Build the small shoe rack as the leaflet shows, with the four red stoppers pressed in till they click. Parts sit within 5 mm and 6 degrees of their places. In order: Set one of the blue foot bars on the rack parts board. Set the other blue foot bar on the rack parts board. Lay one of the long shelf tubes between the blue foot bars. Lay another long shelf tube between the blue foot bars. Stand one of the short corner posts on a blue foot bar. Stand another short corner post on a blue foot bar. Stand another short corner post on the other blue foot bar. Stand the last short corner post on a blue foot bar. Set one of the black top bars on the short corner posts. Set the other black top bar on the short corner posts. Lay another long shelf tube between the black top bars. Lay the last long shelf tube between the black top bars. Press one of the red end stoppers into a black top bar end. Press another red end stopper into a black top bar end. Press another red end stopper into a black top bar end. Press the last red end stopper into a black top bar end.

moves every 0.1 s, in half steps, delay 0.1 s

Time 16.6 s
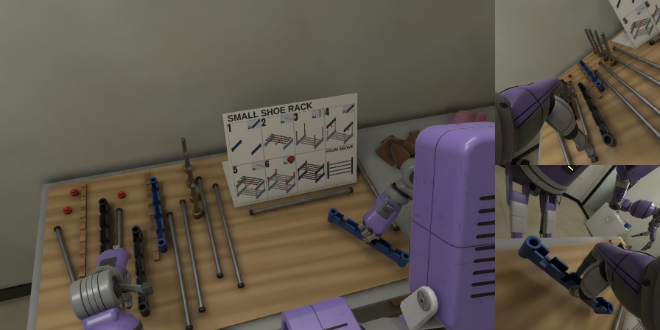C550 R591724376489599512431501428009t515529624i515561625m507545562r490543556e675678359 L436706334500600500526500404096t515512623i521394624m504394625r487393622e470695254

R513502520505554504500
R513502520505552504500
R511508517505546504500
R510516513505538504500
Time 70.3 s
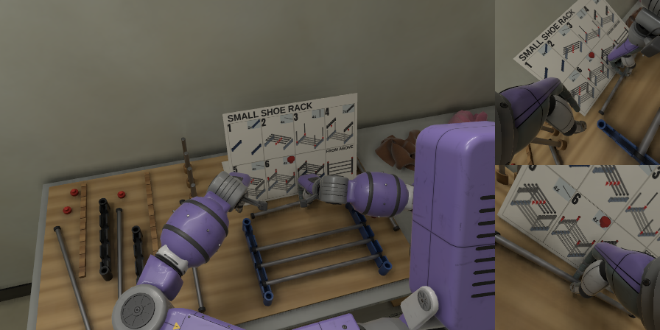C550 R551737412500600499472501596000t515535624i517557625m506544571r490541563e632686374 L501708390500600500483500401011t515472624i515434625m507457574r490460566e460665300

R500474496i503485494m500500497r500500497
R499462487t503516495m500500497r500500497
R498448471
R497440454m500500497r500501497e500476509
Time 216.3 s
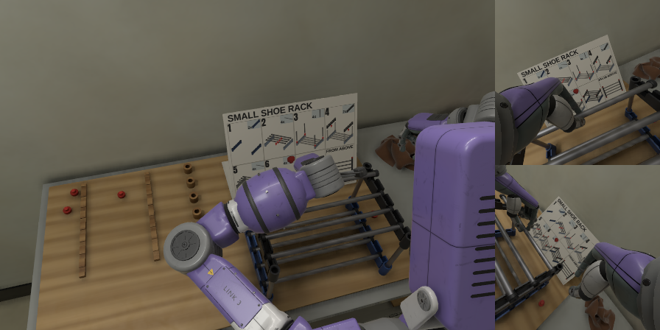C550 R606665402500600500435500576012t515528624i515566626m507544574r490540566e684644353 L549684390525597506526500403001t516464624i516442625m507455563r490457556e478662331

hold
hold
Lr500502501
hold
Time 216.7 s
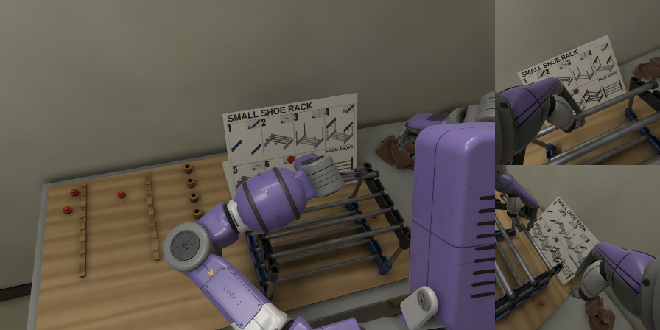C550 R606665402500600500435500576012t515528624i515566626m507544574r490540566e684644353 L549684390525597506526500403001t515464624i516442625m507455563r490459557e478662331

Lr500502501
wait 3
L500504500
L500508500500498500500
L500514500
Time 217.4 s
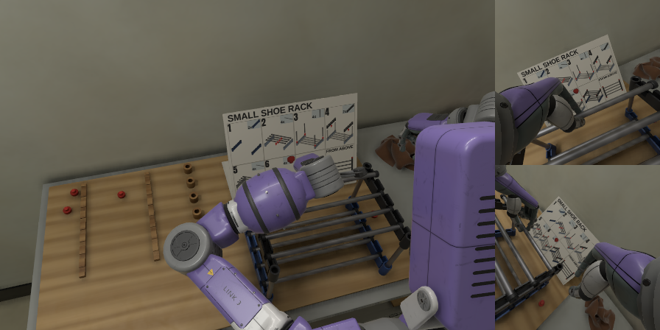C550 R606665402500600500435500576012t515528624i515566626m507544574r490540566e684644353 L549685390525597506526500403001t515464624i516442625m507455563r490462558e478662331

L500520500
L500524500
L500522500
L500518500
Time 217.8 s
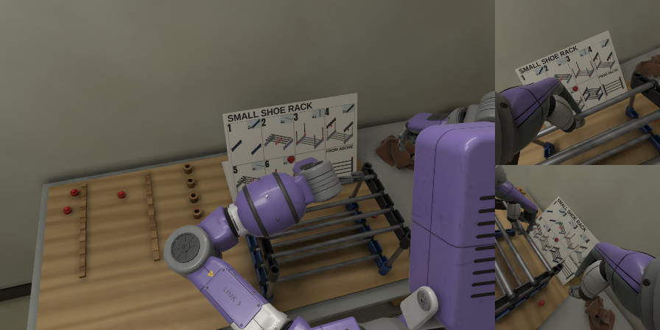C550 R606665402500600500435500576012t515528624i515566626m507544574r490540566e684644353 L549689390525597507527500404001t515464624i516442625m507455563r490462558e478664330

L500512500
hold
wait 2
Rt501495500i500505500 Lt501491497i501508497
Rt501493500i500507500 Lt500501500i500501500
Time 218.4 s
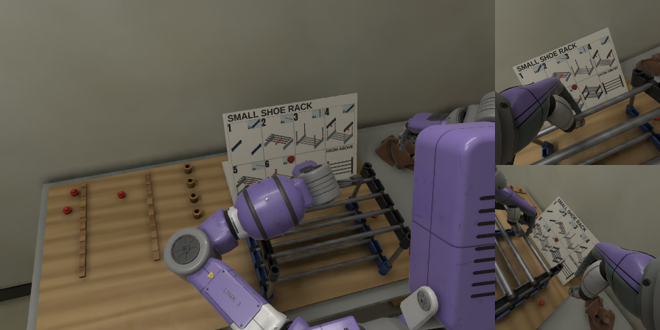C550 R606665402500600500435500576012t515528624i515566626m507544574r490540566e684644353 L549691390525597507527500404001t515464624i516442625m507455563r490462558e478666330

Rt500494500 Li500499500
Lt500501500i500499500
Lt500501500i500498500
Lt501502500i500498500
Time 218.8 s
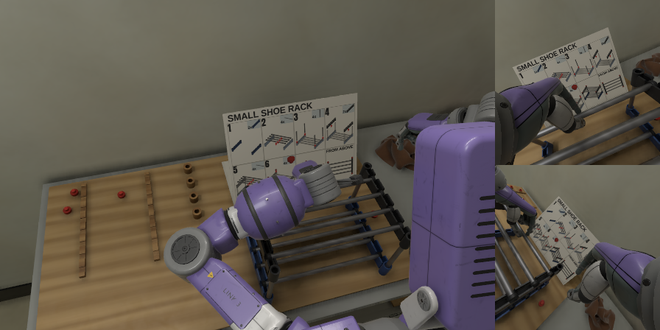C550 R606665402500600500435500576022t515521624i515572626m507544574r490540566e684644353 L549691390525597507527500404004t515466624i516440626m507455563r490462558e478666330

Lt500505500i499495500m500501504r500500503
Lr500499505
Lm500501508r500499505
Lm499500505r500499504
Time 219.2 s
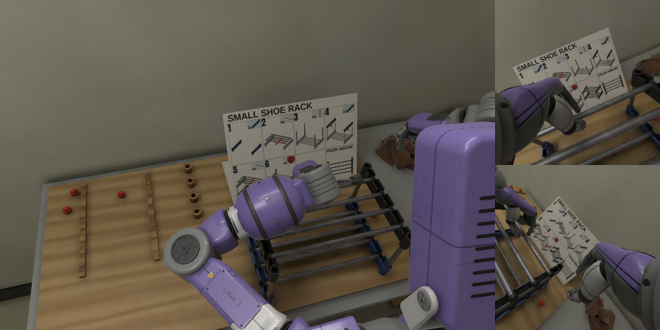C550 R606665402500600500435500576022t515521624i515573626m507544574r490540566e684644353 L549691390525597507527500404009t515470624i515435626m507456566r490461561e478666330

R500508500 L500496500m499499504r500499503
R500520500 L500490500m500500502
R500542500 L495476496500504504500m500500502
R500568500500502500500 L489460488500510509500m500500502
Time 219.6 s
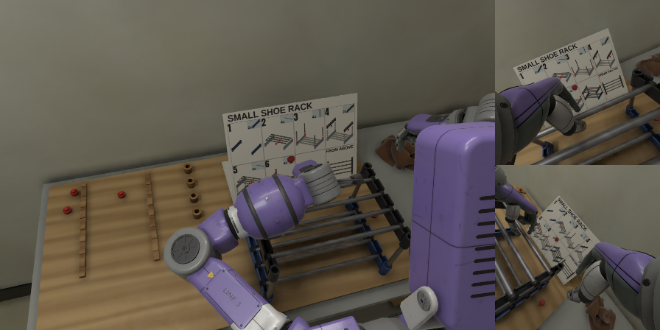C550 R606667402500600500435500576022t515521624i515573626m507544574r490540566e685645353 L549690390525597507527500404011t515471624i515434626m506456571r490460565e478666330

R500592500 L480448477501522513500m500500502
R500608500500502500500 L470442466500534521500m500500502e471454473
R500616500500504500500 L462442460500542525500
R502616499 L461446458497542524500
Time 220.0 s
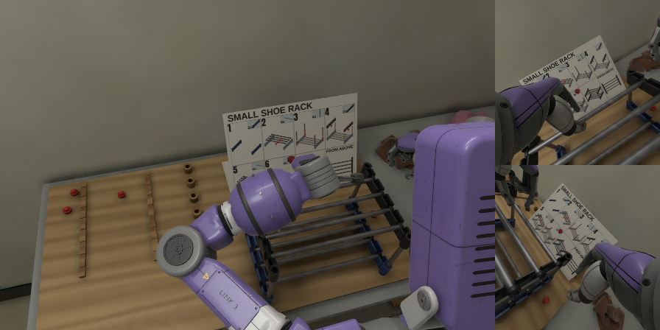C550 R606685402501600500436501577022t515521624i515573626m507544574r490540566e687651351 L544680385515599504512502401011t515471624i515434626m506457574r490460566e475658327

R502620499 L468456463496536521500
R500618500501502502500e503528496 L479472475496526514500
R500608500501504502500 L489486488498514508500
R500594500 L494494497497506504500
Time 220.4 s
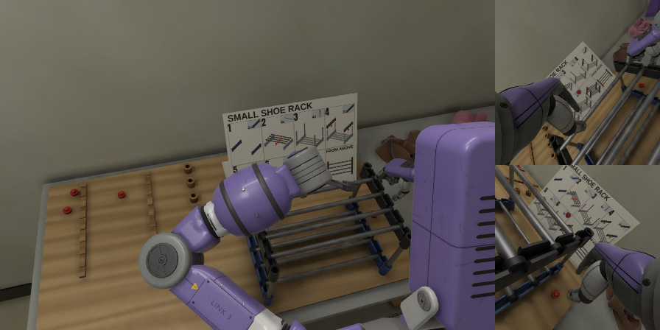C550 R606710402500600500438501578022t515521624i515573626m507544574r490540566e689659350 L537671377501600501486501401011t515471624i515434626m506457574r490460566e470652321

R502572499
R500544500
R500520500
R500508500
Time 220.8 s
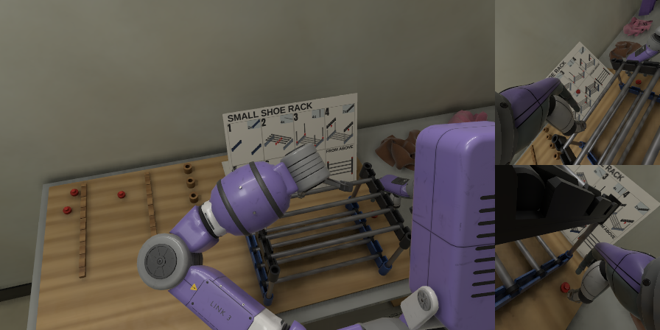C550 R606725402500600500439500579022t515521624i515573626m507544574r490540566e688663350 L536670377500600500483499401011t515471624i515434626m506457574r490460566e470652321

hold
hold
hold
R500506500
R500516500
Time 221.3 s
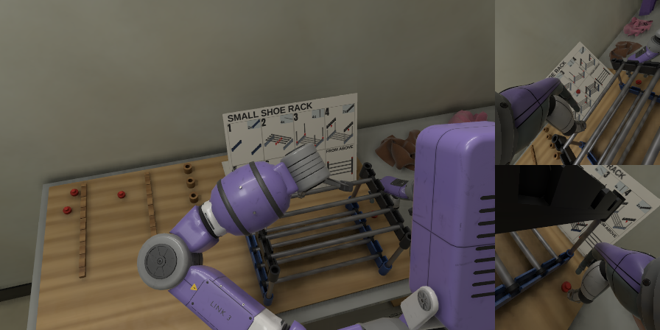C550 R606726402500600500439500579022t515521624i515573626m507544574r490540566e688664350 L536670377500600500483500401011t515471624i515434626m506457574r490460566e470652321

R500530500
R500536500502502499500
R500536500
R498530501500500500500
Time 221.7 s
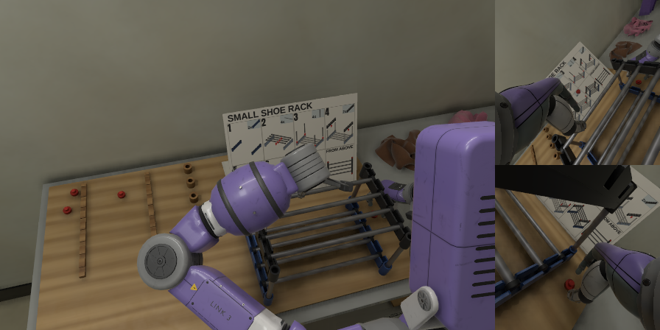C550 R606732402500600500439500579022t515521624i515573626m507544574r490540566e687666351 L536671377500600500483499401011t515471624i515434626m506457574r490460566e470652321

R500524500
R500514500
hold
R500502500
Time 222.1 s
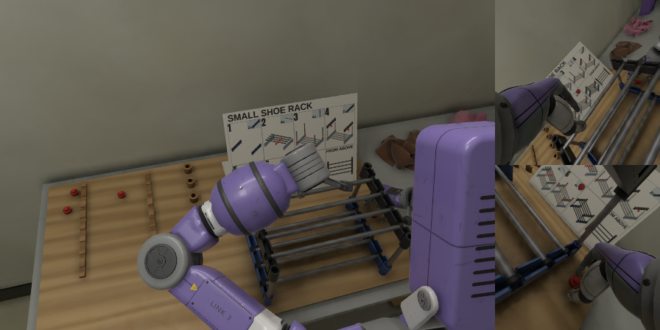C550 R606737402500600500439500579022t515521624i515573626m507544574r490540566e686668351 L536671377500600500483499401011t515471624i515434626m506457574r490460566e470652321

hold
hold
Rt500504500i500497500 Lt500503500i500498499
Rt500506500i500494500 Lt500507500i500494499
Rt500506500 Lt500507500i500494500
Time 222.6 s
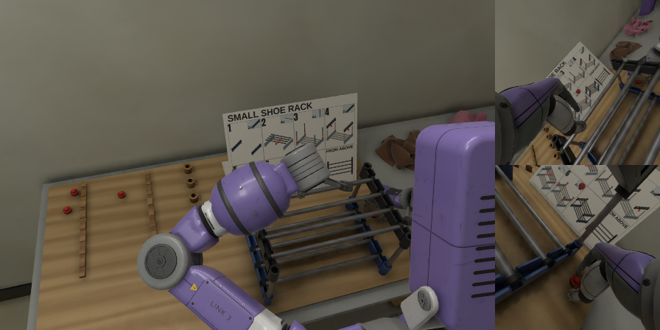C550 R606737402500600500439500579020t515523625i515571626m507544574r490540566e686668351 L536670377500600500483500401013t515473624i515433625m506456574r490460566e470652321

Rt500505500i500494500
Rt500505500i500494500
Rt500504500i500494500
Rt500500499i500497499
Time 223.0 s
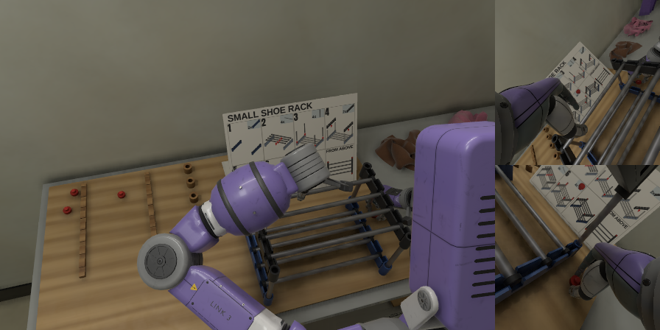C550 R606737402500600500439500579011t515529625i515565626m507544574r490540566e686668351 L536670377500600500483500401021t515479624i515428625m506456574r490460566e470652321

Rt500505498i501494498m500500499
Rt501510497i502490497m500500497r500500497
Rt501513497i502489497
R500498500t501512497i501489497m500500497r500500497
